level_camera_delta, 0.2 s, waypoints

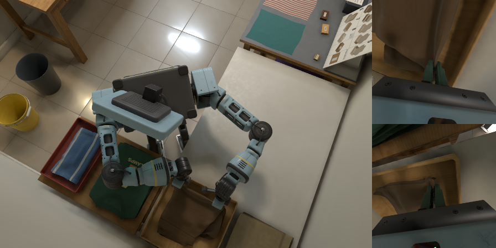R -88 1496 261, -12 96 -23, 44 26 86, 6. L 99 1495 164, -13 96 -24, 44 27 85, 7. Base. Camera 1543, -4 93 37, 100 4 0

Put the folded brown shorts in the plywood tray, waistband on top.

R500502501499500501499 L500502501499500501499 B500500500
